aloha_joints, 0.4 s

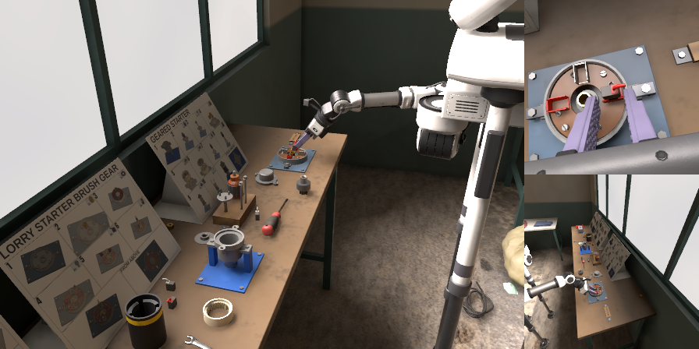R joints 94 90 -92 120 -108 51 26, 730 -225 57, 64 6 -77, 9 -100 0, 28. Torso joints 560. Base. Camera 187 1330 793, 36 -81 -47, -92 -40 -3
[1.647, 1.575, -1.606, 2.094, -1.878, 0.895, 0.461, 0.25, 0.560, 0.000, 0.000, 0.000]

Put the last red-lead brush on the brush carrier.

[1.692, 1.601, -1.567, 2.135, -1.828, 0.913, 0.448, 0.25, 0.560, 0.000, 0.000, 0.000]
